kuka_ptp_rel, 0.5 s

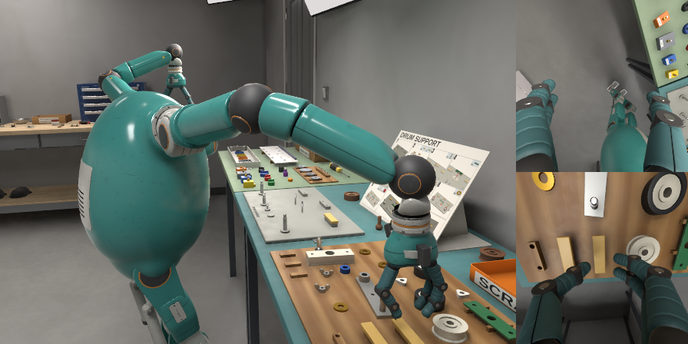R joints 9 109 -53 54 -39 63 144, 199 -797 66, 6 -2 -100, 94 -33 6, 32, tips 0 -25 145, 12 24 147, -12 24 147. L joints 101 121 -72 101 -70 111 -44, 260 542 326, -1 2 -100, 65 -76 -2, 126, tips 0 75 145, 12 -74 147, -12 -74 147. Torso joints 487. Base. Camera -333 -1211 469, 48 84 -24, 87 -50 -2

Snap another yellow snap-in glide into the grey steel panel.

R: PTP_REL {A1 0.16, A2 -1.20, A3 0.05, A4 -0.47, A5 -0.77, A6 -0.52, A7 0.12}
R: GRIP(32.3)
L: PTP_REL {A1 0.01, A2 0.00, A3 0.02, A4 0.05, A5 0.01, A6 0.02, A7 0.06}
